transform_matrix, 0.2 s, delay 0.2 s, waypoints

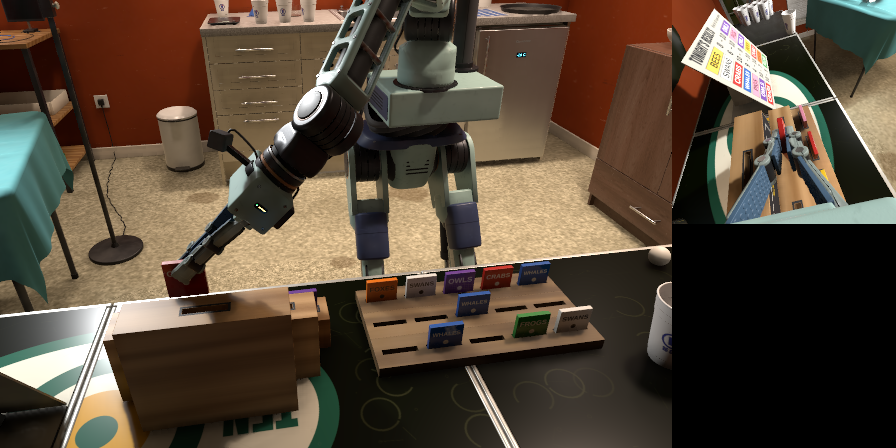R 542 -520 207, -3 -72 -69, -100 3 0, 8. Base. Camera 1135 -416 596, -85 15 -50, 18 98 -2
matrix: -0.020 -0.999 -0.028 0.542 -0.693 0.034 -0.720 -0.520 0.721 0.005 -0.693 0.207; gripper: 0.008
base: 0.000 0.000 0.000

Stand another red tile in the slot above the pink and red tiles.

matrix: -0.026 -0.999 -0.018 0.548 -0.689 0.031 -0.724 -0.574 0.724 -0.006 -0.690 0.186; gripper: 0.000
base: 0.000 0.001 0.000
